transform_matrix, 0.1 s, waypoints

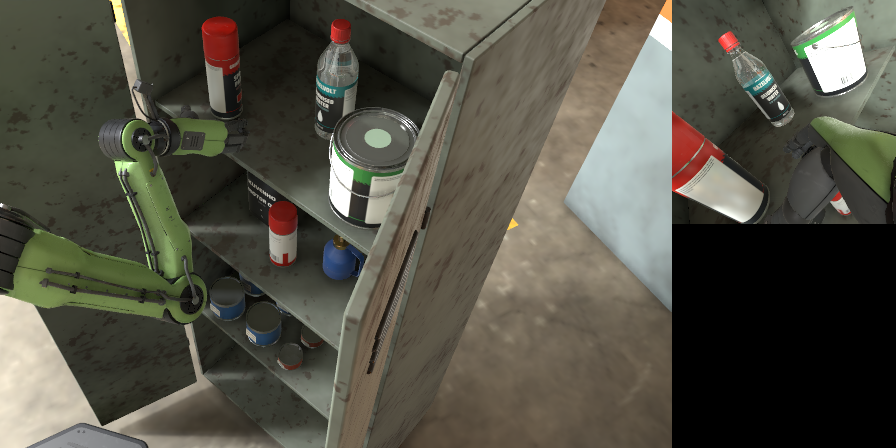R 521 -309 463, 86 19 -48, 12 -98 -18, 93, tips 15 -7 124, 21 101 126, 4 101 125, -12 101 122. Camera -332 -718 1338, 61 11 -78, 26 -96 6
matrix: 0.498 0.116 0.860 0.521 -0.096 -0.978 0.187 -0.309 0.862 -0.176 -0.475 0.463; gripper: 0.093; thumb: 0.015 -0.007 0.124; index: 0.021 0.101 0.126; middle: 0.004 0.101 0.125; ring: -0.012 0.101 0.122

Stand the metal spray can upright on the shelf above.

done
